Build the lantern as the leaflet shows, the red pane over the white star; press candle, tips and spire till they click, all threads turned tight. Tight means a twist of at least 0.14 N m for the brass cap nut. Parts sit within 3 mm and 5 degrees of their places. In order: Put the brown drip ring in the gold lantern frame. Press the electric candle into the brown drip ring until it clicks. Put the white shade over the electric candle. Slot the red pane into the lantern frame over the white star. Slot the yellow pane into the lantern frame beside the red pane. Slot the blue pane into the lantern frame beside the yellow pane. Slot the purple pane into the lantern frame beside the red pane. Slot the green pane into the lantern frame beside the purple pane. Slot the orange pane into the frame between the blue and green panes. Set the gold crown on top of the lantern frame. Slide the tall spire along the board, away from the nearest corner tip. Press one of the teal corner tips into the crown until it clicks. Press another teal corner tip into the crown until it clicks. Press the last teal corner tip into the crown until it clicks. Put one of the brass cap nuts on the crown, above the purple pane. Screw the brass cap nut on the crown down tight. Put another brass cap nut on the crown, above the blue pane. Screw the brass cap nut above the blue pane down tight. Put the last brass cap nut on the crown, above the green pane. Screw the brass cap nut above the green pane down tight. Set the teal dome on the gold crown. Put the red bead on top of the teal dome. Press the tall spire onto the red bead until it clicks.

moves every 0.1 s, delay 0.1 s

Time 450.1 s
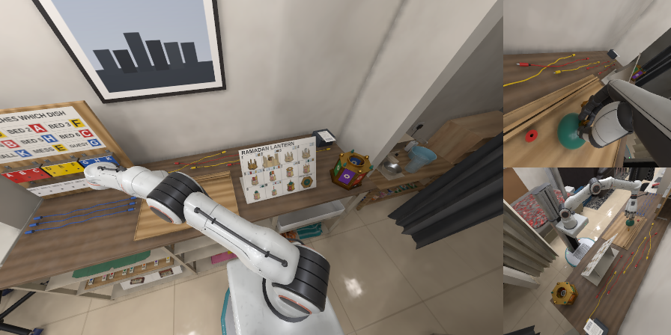C548 R392681370503600502583496556010t521545677i534578679m509575678r486557594l470556584e455588303 E485548

Rt502520494i498494497m499493496r500500496l501500496
R503492499i498492497r500500496
R504479500t501514495i498493497m500494497r500500496l501501496
R513464502i498491497r500500496l501501496
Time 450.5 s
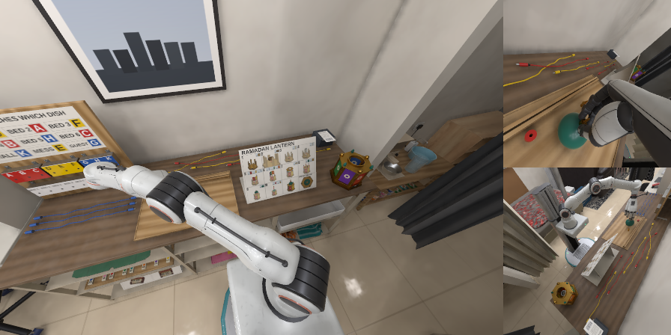C548 R393679370504600502583496556006t522550676i534580678m508574677r486557590l470556581e456587303 E485548

R527455504t501515495i498489496m500494497r500501496
R538451505t501518495m499493497r500501496l500501497
R543449506t501519494i497489495r500501496l500501497
R544448506r499501496l500501497
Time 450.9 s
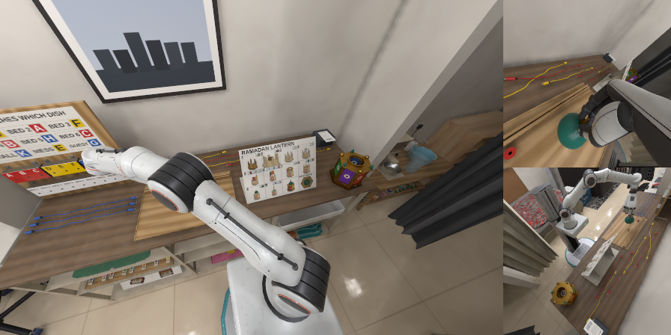C548 R405660372502600502583497556005t522550676i534579678m509574677r486558584l470558576e465571301 E485548

R543449507r499501497l500501497
R544450507
R547452507i498488496r500502498l500501499
R548455507
